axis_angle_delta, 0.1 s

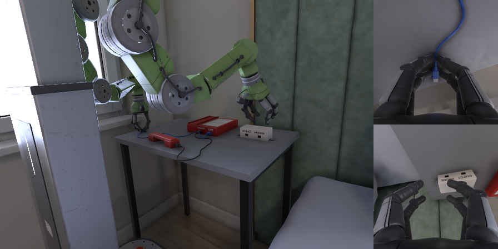R 490 -284 831, 41 -9 -91, 20 98 0, 46, tips 19 -31 147, 18 31 146, -18 31 147, -18 -31 147. L 380 326 737, 0 0 -100, -90 44 0, 1, tips 18 7 149, 18 -9 149, -18 -15 147, -18 16 147. Base. Camera -278 -592 1007, 72 65 -23, 66 -75 -7

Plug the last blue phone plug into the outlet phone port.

right position: 0.0 0.0 0.0; gripper: 4.6; thumb: 0.0 -0.1 0.0; index: 0.0 0.0 0.0; middle: 0.0 -0.1 0.0; ring: 0.0 0.0 0.0
left position: 0.0 -0.1 -0.3; rotation: -0.40 -0.57 0.72 0.1; gripper: 0.0; thumb: 0.0 -3.2 -2.2; index: 0.0 4.2 -3.1; middle: 0.0 4.0 -2.5; ring: 0.0 -4.0 -2.5
base: 0.0 0.0 0.0
